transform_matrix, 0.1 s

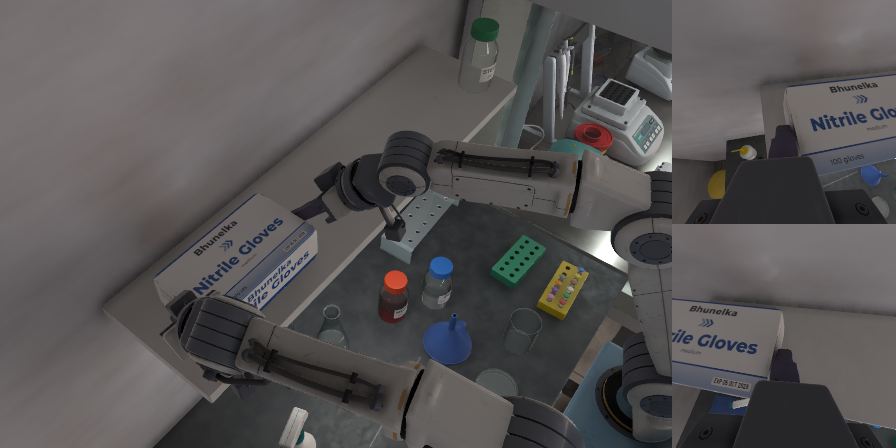R 831 3 95, 66 16 -74, 10 -99 -12, 0. L 832 237 96, 66 -16 -74, -12 -99 12, 0. Camera 392 461 819, 40 -51 -76, -78 -62 0
right matrix: 0.746 0.100 0.658 0.831 -0.007 -0.987 0.158 0.003 0.666 -0.123 -0.736 0.095; gripper: 0.000
left matrix: 0.745 -0.115 0.657 0.832 -0.008 -0.986 -0.164 0.237 0.667 0.117 -0.736 0.096; gripper: 0.000

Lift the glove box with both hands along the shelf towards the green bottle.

right matrix: 0.743 0.111 0.660 0.831 -0.007 -0.985 0.173 0.000 0.670 -0.133 -0.731 0.109
left matrix: 0.744 -0.125 0.657 0.833 -0.006 -0.984 -0.180 0.226 0.668 0.129 -0.732 0.108
